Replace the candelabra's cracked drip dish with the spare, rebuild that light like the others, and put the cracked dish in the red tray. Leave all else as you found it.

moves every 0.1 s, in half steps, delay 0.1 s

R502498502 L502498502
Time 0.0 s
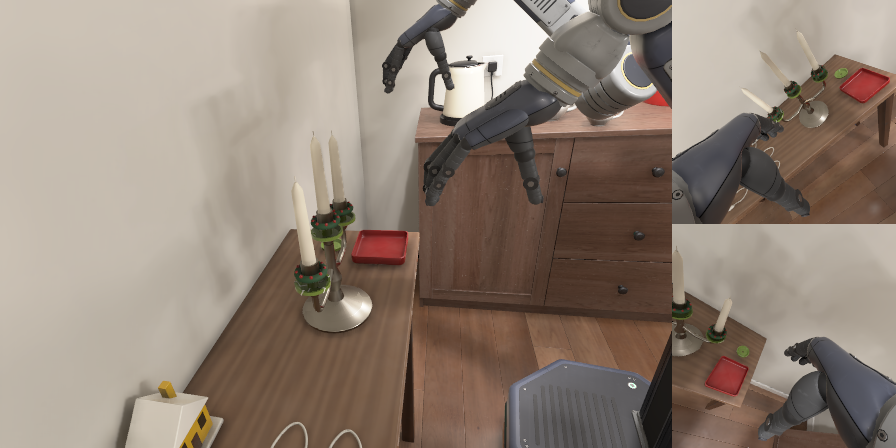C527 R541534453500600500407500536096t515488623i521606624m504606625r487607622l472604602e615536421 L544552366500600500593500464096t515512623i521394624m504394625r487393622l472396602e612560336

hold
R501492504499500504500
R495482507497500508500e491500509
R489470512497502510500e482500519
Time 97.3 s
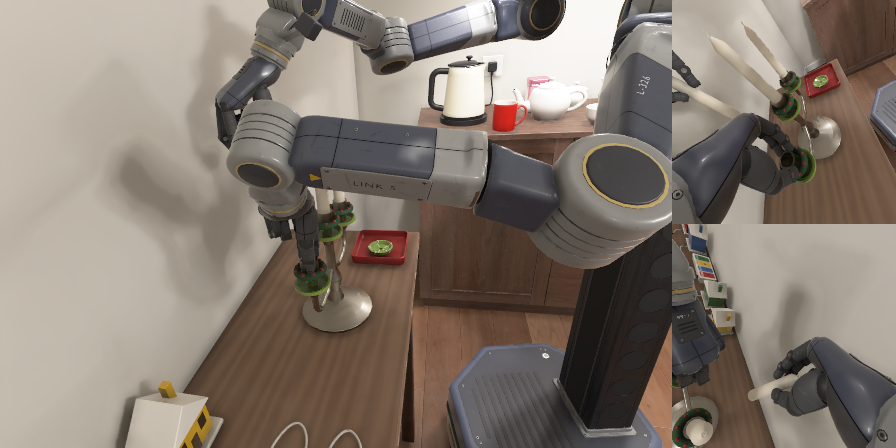C527 R466543406500600500410500456011t515532625i524558625m506558626r490541561l479540555e531517480 L485576376500600500500500400020t517471624i524437625m506435625r490457556l478458551e554538331

L501500504500586500500t499491498i499504499
L501496504498556500500t499497500i500501500m500501500
L501496504498514500500t500501500i500499500m500499500
L502498502498462500500t499502500i500498500m500497500
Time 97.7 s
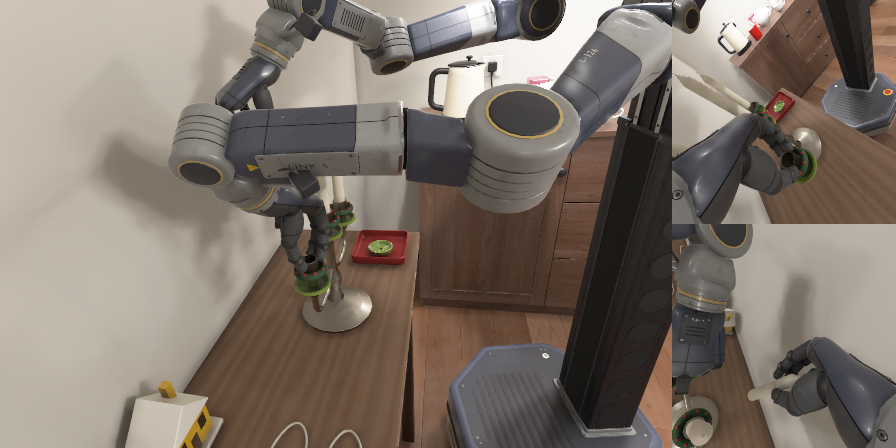C527 R466543406500600500410500456011t515532625i524558625m506558626r490541561l479540555e531517480 L485576376500600501445500416021t518472625i524436626m506435625r490457556l478458551e541529342

L502498502498420500500t499503500i500497500m500496500e553538444
L504498501500402500500
L506498501500400500500e578548443
L506498501500400500500t499500500i499498500r500501502l500501502
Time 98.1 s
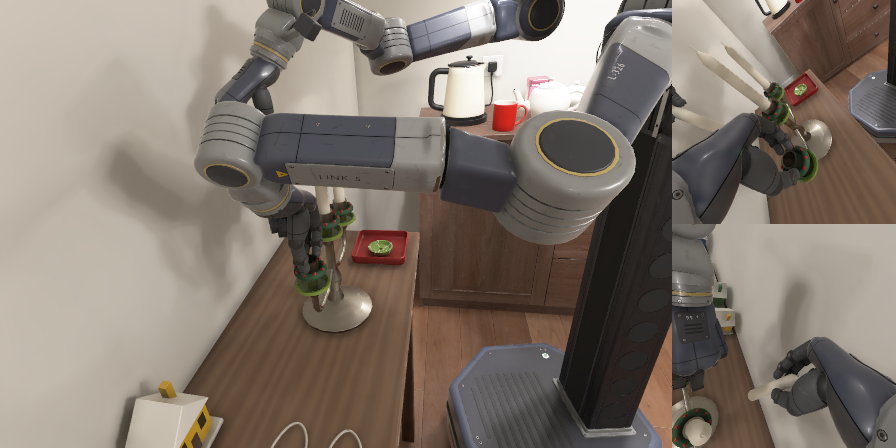C527 R466543406500600500410500456011t515532625i524558625m506558626r490541561l479540555e531517480 L484576376500600500491500400028t517475625i525433626m506431626r490457556l478458551e552536333

L503498503500400500500r500500504l500501503
L501498504500400500500t499500500r500501504l501503504e558528476
L503498505500402500500t499500500r500503504l501501505
L503498503502404500500r500503504
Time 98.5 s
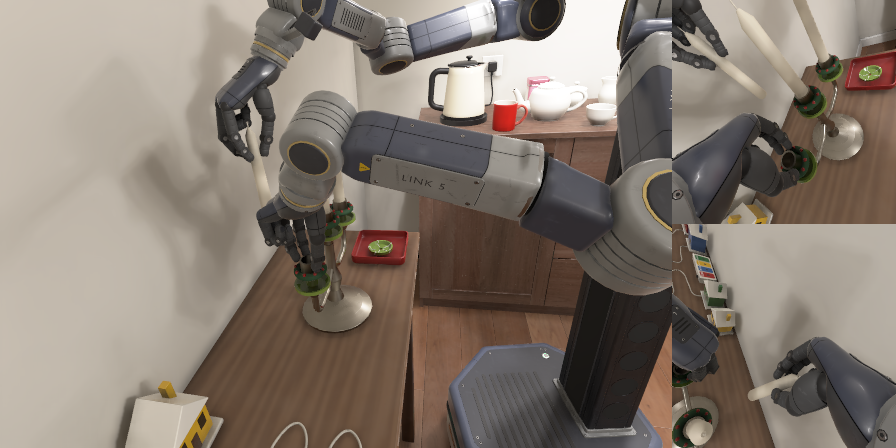C527 R466543406500600500410500456011t515532625i524558625m506558626r490541561l479540555e531517480 L485576376500600499562499422029t516475625i524431626m506431626r490458560l478460554e567544325

L503498503502404500500t499496500i500504500m500503500r500501505l500500504
L502498502500402500500t499494500i500507500m500506500
L502498502498402500500t500494500
L502498502498434500500t501497499i500502499m500501499e468504524
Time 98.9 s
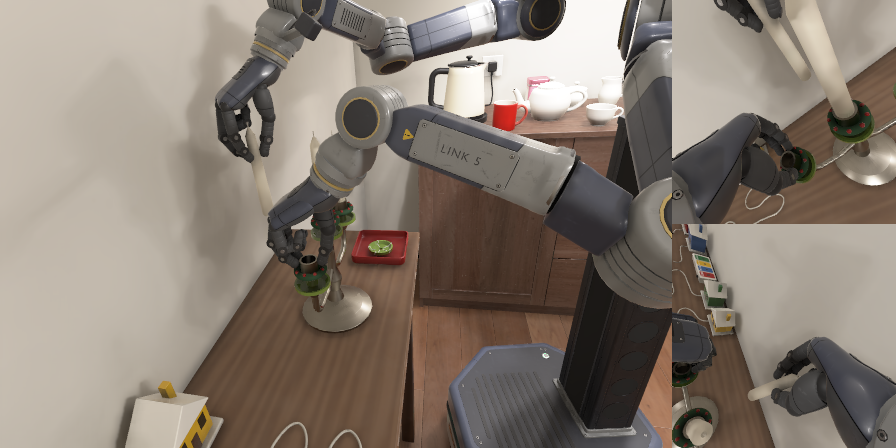C527 R466543406500600500410500456011t515532625i524558625m506558626r490541561l479540555e531517480 L485576376500600501599500484024t515473625i524434626m506434626r490460565l478461559e570549326

L500500502500478500500t502493498i499503499m500502499r500500499l501500499
L502500500500532500500t502488497i499504499m500504498r500500497l501500497
L502498500498576500500t502486496i499504498m500505498
L502498500498594500500i499506498m500505498r500500497l501500497
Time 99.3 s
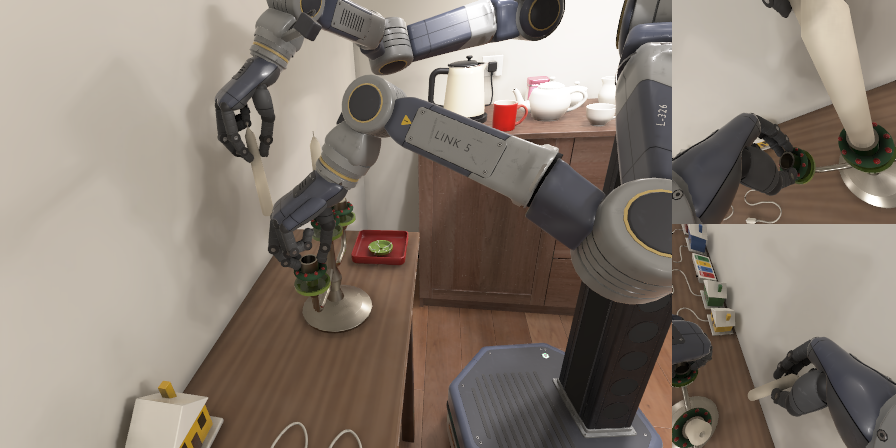C527 R466543406500600500410500456011t515532625i524558625m506558626r490541561l479540555e531517480 L485576376500600501600500502021t515472625i523436626m506435625r490460564l479461559e568550327

L502498500500596500500r500500497l501500497e502474480
L500498502502594500500
L500498502502594500500t499488497m500506498r500500497l500500498
L500498502500598500500
